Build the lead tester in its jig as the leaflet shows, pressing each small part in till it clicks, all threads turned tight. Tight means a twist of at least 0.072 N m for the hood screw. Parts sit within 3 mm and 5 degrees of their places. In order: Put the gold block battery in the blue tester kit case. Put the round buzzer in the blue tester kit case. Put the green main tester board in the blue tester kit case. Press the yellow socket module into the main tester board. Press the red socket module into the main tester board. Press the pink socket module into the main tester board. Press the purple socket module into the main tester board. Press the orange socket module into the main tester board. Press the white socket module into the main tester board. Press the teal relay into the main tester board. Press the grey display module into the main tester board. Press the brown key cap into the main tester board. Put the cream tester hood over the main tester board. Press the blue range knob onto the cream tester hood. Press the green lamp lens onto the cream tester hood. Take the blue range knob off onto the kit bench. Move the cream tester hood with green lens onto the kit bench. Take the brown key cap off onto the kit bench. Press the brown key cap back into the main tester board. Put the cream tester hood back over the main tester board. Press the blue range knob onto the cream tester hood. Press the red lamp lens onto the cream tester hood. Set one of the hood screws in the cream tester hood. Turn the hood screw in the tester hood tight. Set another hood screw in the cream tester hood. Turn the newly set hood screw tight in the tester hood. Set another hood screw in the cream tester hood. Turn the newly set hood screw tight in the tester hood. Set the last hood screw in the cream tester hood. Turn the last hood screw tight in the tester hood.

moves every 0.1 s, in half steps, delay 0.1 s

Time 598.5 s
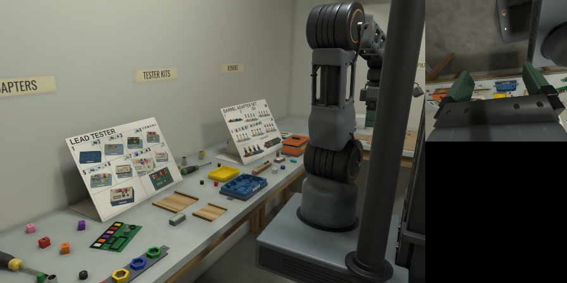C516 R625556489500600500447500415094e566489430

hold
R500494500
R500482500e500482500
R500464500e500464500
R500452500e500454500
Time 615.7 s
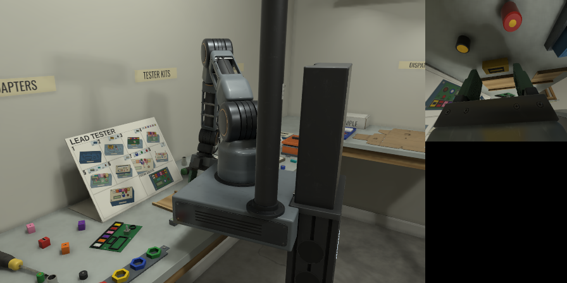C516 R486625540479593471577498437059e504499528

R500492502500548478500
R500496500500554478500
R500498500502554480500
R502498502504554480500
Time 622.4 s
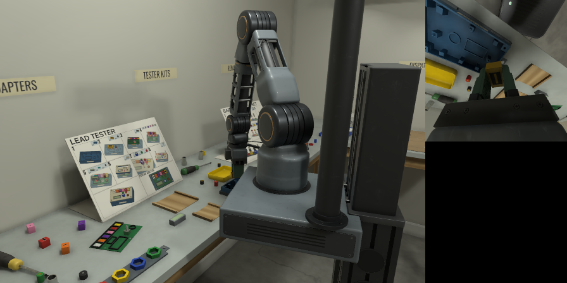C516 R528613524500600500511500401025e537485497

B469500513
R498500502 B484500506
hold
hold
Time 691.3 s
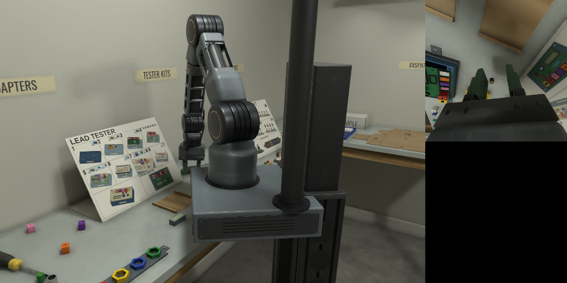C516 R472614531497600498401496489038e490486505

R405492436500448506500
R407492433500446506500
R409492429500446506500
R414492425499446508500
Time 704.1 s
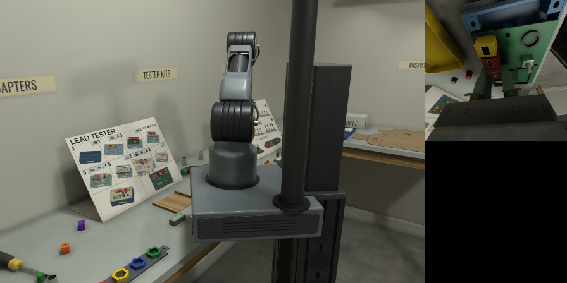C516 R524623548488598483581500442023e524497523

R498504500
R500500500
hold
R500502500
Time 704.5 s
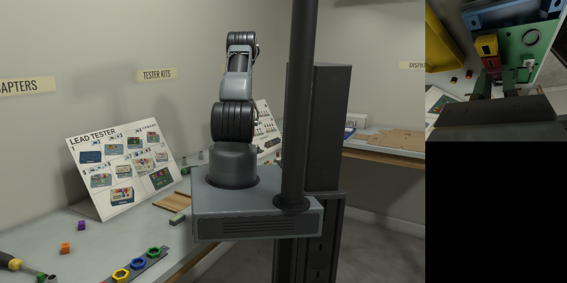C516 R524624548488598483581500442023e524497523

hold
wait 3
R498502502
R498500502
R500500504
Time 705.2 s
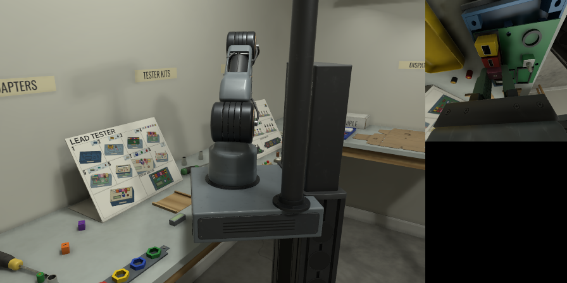C516 R524624549488598483581499442023e524498523

hold
R502502502
R500504500
R500504500
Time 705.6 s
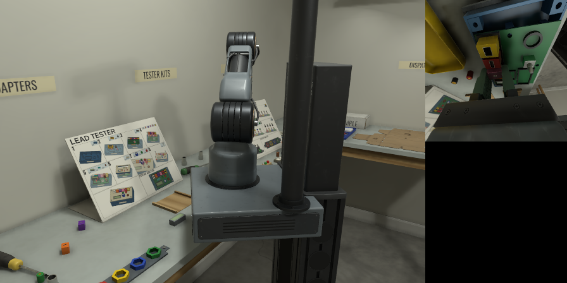C516 R524624549488598483581500442023e524498524

R502504500
hold
R504502498
R504504498
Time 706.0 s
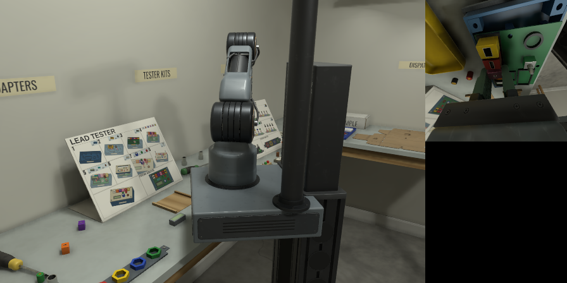C516 R525624549488598483581500442023e525498524

R504504498
R500498500500500500500
hold
hold
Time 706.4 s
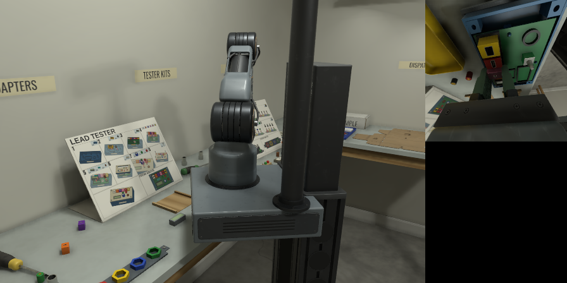C516 R525624549488598483581500442023e525498524

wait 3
R502498500
R504498498502500502500
hold
R502498500500500500500
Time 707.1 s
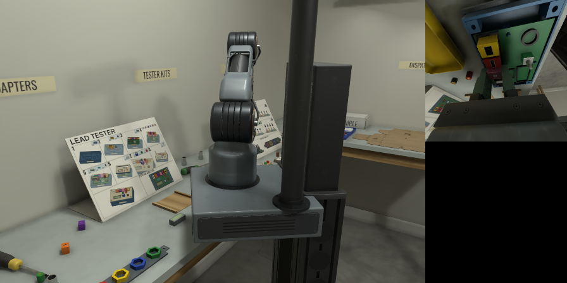C516 R525624549487598484581501442023e525498523

hold
R500500500
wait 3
R500502500
hold
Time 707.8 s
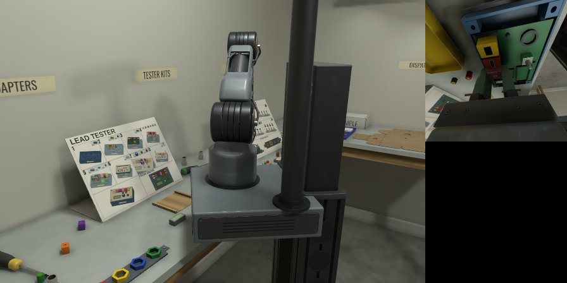C516 R526624549488598484581501442023e525498523

R500504498
R500504498
R498504498
R498506500
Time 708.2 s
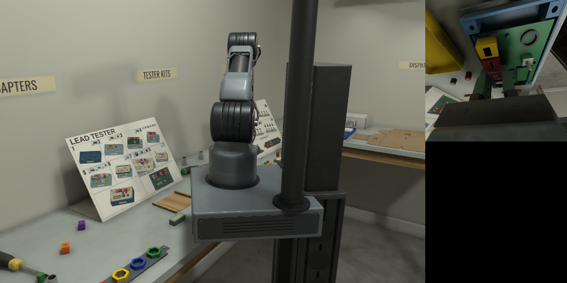C516 R525625549488598484581501442023e525498524

R500510500
R500512500
R500518500
R500522500
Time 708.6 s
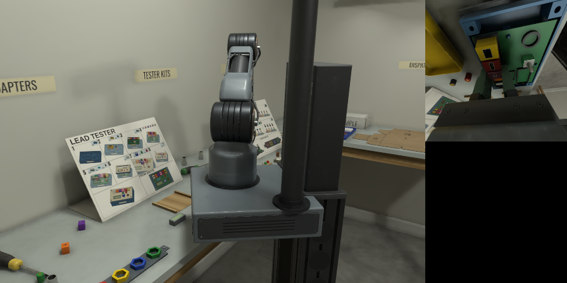C516 R525625549488598484581501442023e525499524

R500524500
R500522500
hold
hold
hold
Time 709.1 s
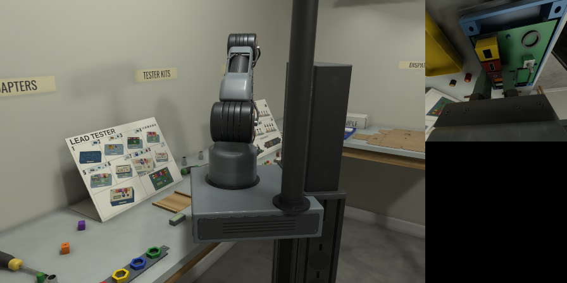C516 R525626549488598484581500442023e525499524

R500514500
R500508500
R500504500
R500502500500500502510
R500500500500500502505
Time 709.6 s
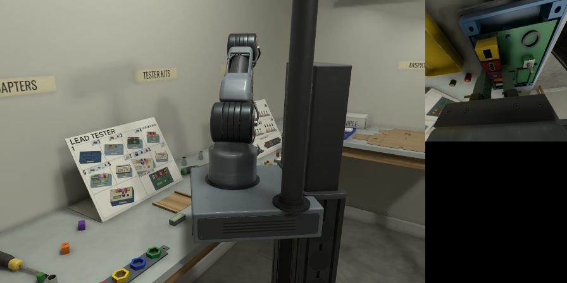C516 R525626549488598484581500442023e525499524

hold
hold
hold
hold
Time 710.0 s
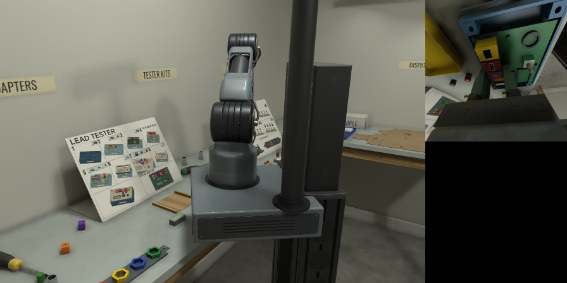C516 R525626549487598484581501442028e526499524

hold
hold
R500500500500500500507
hold
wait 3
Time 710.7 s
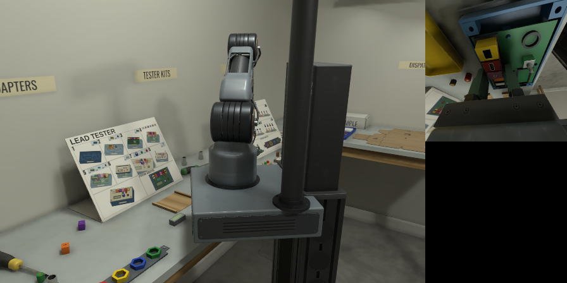C516 R525625549487598484581501442035e526499524

hold
R498472500
R488450497
R451462484500502498500
R412492473500504498500
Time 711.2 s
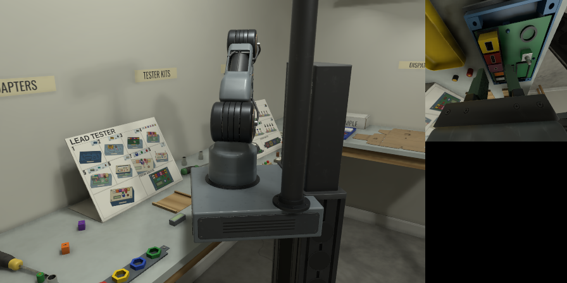C516 R521619547488598484581501441035e522493520

R392504470500508498500
R390502469500510498503
R392500470502512496500
R392502470502514496500
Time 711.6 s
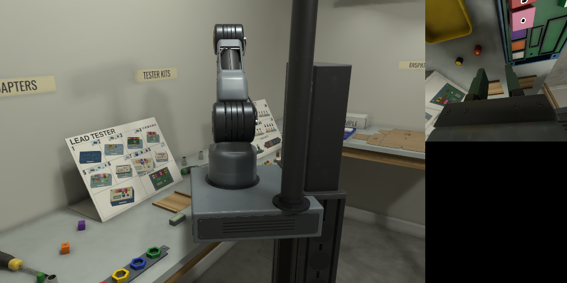C516 R498619541489598485577499436035e507491518

R390502469502516496500
R390500467502516496500
R392500464502514496500
R397500456502514496500
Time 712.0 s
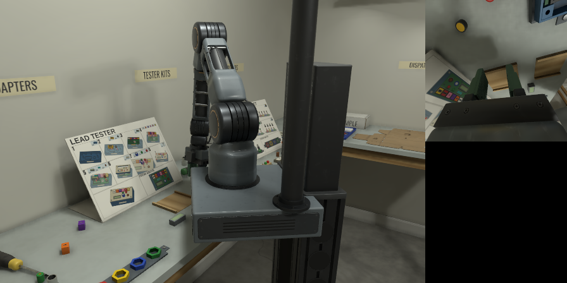C516 R476619534492599488570497428038e492491513

R402500448502516496500
R404500438502516496500
R411500429502514498500
R420500422502514498500
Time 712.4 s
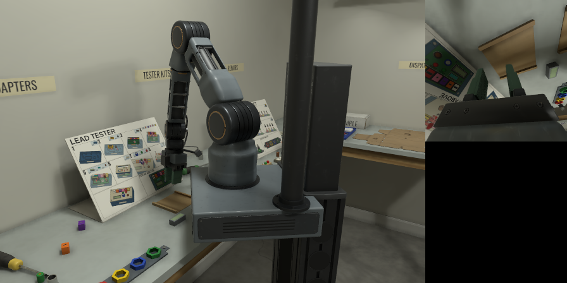C516 R458619523494599491562497422038e479491504

R426500414502516496500
R431500410502516496500
R435500409502514496500
R437500407502514498500
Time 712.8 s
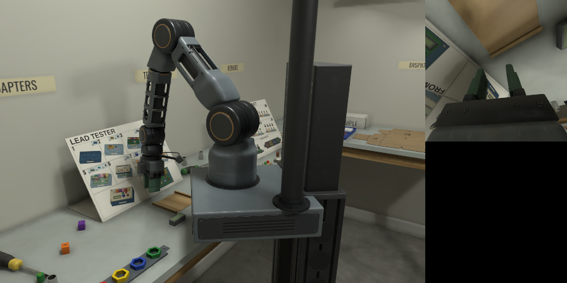C516 R443619505496600493553497416038e469490491

R437500407504516498500
R435500409504516496500
R431500410502514496500
R424500416502514498500
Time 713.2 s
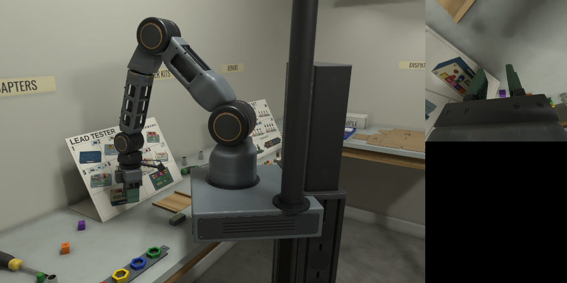C516 R429619486498600497544498410038e461492477

R415502429502514498500
R408502445502514498500
R408504469502512498500
R417504490502508498500
